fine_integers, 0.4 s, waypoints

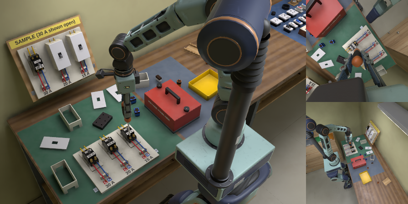R 327 209 1017, 0 0 -100, -91 42 0, 32. Base. Camera -399 664 1920, 55 -44 -71, -62 -79 1
32743,20876,101696,16898,-26440,-2,3181,0,0,0

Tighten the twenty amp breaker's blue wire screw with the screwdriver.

32658,20940,101996,17854,-25804,-3,0,1,2,0
